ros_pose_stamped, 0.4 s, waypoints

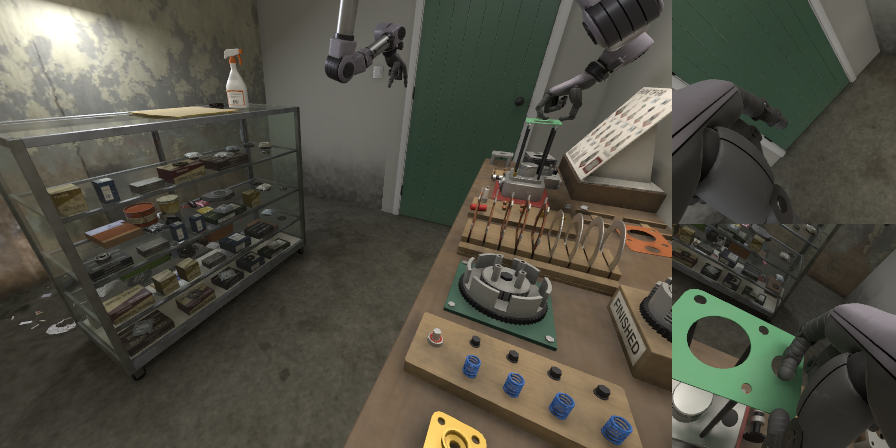R 316 -356 1031, -7 1 -100, -9 100 1, 15, tips 15 25 109, 22 64 111, 5 45 62, -12 43 56, -28 40 51. L 430 315 1120, 0 0 -100, -100 0 0, 71, tips 15 12 123, 26 -104 124, 5 -44 75, -11 -40 66, -27 -38 60. Base. Camera -809 -550 1143, 62 64 -46, 72 -70 1
right_pose: {position: {x: 0.3162, y: -0.3564, z: 1.0315}, orientation: {x: 0.045, y: -0.998, z: -0.005, w: 0.037}}
right_gripper: {position: 0.0149}
right_thumb: {thumb_x: 0.0154, thumb_y: 0.0249, thumb_z: 0.1089}
right_index: {index_x: 0.0224, index_y: 0.0644, index_z: 0.1105}
right_middle: {middle_x: 0.0050, middle_y: 0.0453, middle_z: 0.0623}
right_ring: {ring_x: -0.0118, ring_y: 0.0429, ring_z: 0.0561}
right_little: {little_x: -0.0277, little_y: 0.0401, little_z: 0.0509}
left_pose: {position: {x: 0.4303, y: 0.3147, z: 1.1202}, orientation: {x: -0.707, y: 0.707, z: 0.001, w: 0.002}}
left_gripper: {position: 0.0714}
left_thumb: {thumb_x: 0.0150, thumb_y: 0.0123, thumb_z: 0.1230}
left_index: {index_x: 0.0258, index_y: -0.1044, index_z: 0.1245}
left_middle: {middle_x: 0.0050, middle_y: -0.0438, middle_z: 0.0745}
left_ring: {ring_x: -0.0113, ring_y: -0.0397, ring_z: 0.0664}
left_little: {little_x: -0.0270, little_y: -0.0376, little_z: 0.0595}
base: {forward: 0.0000, left: 0.0000, turn_left: 0.000}

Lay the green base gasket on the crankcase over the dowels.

right_pose: {position: {x: 0.3156, y: -0.3569, z: 1.0189}, orientation: {x: 0.044, y: -0.998, z: -0.008, w: 0.041}}
right_gripper: {position: 0.0000}
right_thumb: {thumb_x: 0.0157, thumb_y: 0.0316, thumb_z: 0.1066}
right_index: {index_x: 0.0219, index_y: 0.0571, index_z: 0.1069}
right_middle: {middle_x: 0.0050, middle_y: 0.0445, middle_z: 0.0628}
right_ring: {ring_x: -0.0117, ring_y: 0.0429, ring_z: 0.0562}
right_little: {little_x: -0.0273, little_y: 0.0394, little_z: 0.0516}
left_pose: {position: {x: 0.4303, y: 0.3147, z: 1.1203}, orientation: {x: -0.707, y: 0.707, z: 0.001, w: 0.002}}
left_gripper: {position: 0.0715}
left_thumb: {thumb_x: 0.0150, thumb_y: 0.0119, thumb_z: 0.1231}
left_index: {index_x: 0.0259, index_y: -0.1044, index_z: 0.1244}
left_middle: {middle_x: 0.0050, middle_y: -0.0438, middle_z: 0.0744}
left_ring: {ring_x: -0.0111, ring_y: -0.0397, ring_z: 0.0663}
left_little: {little_x: -0.0269, little_y: -0.0376, little_z: 0.0594}
